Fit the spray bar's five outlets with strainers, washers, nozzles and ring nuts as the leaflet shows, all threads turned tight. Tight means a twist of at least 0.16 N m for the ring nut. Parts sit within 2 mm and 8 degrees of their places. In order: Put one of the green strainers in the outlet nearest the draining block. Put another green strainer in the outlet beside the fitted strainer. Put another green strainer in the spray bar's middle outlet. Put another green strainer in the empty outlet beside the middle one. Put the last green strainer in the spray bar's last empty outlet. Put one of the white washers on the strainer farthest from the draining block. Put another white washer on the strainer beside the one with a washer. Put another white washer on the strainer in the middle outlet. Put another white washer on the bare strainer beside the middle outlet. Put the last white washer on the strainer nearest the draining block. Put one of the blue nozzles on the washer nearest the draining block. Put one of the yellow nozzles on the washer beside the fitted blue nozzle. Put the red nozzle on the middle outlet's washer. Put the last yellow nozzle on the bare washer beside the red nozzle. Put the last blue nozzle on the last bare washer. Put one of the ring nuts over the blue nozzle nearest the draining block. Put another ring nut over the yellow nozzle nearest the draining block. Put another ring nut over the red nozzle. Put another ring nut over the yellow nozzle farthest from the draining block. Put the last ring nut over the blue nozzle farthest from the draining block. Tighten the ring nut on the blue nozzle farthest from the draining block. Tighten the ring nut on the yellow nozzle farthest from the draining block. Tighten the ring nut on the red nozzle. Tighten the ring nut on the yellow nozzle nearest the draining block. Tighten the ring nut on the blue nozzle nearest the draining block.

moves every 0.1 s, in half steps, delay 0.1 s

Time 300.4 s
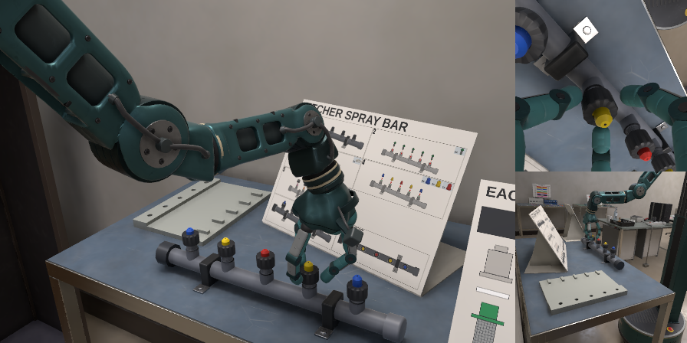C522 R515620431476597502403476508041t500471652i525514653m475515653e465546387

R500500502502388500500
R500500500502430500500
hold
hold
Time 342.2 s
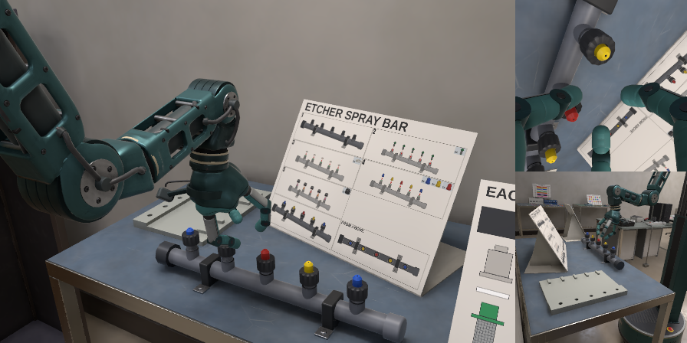C522 R488608448526587542547451573041t500471653i526515652m475514652e447555381

R492498510476396495500
R490496510467400499500
R490498510459400501500
R492498510471396498500
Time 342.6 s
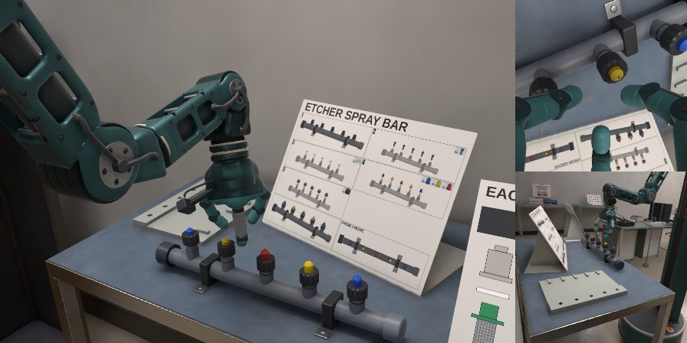C522 R486609449500592539487461591041t500471653i526515652m475514652e450551389

R490500510489394498500
R489502507498392500500
R489502507500390500500
R489504507502390500500
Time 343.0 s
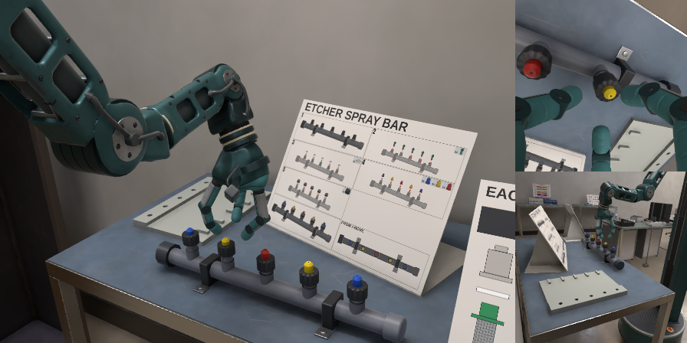C522 R483609452479597512418475552041t500471653i526515652m475514652e451548395

R490506508502390500500
R490508508502390500500
R490508508500392500500
R490512508500400500500
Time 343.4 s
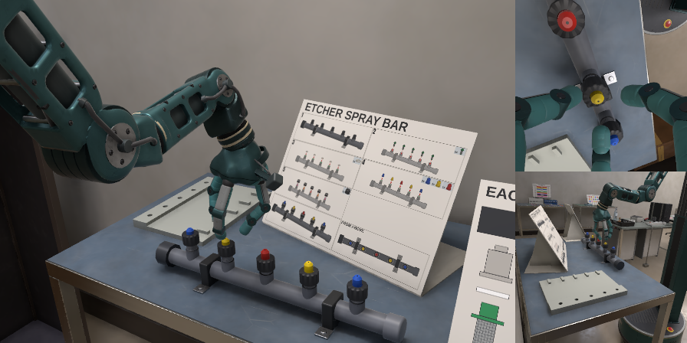C522 R481610453476597493406475475041t500471653i526515652m475514652e449549393

R491518506502416500500
R495530503502442500500
R496538501502468500500
R498534500
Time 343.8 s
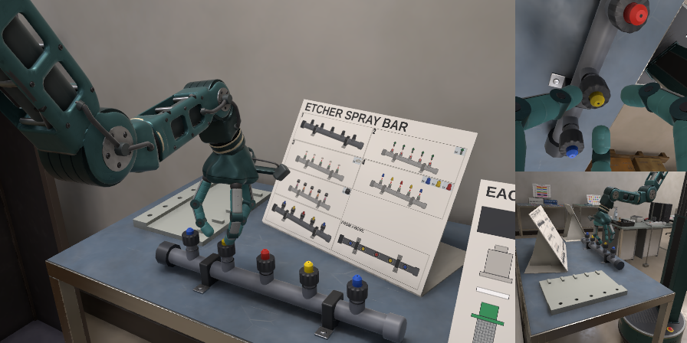C522 R479614454485597481438476425041t500471653i526515652m475514652e448550393

R500524500500498502500
R502512500
hold
hold
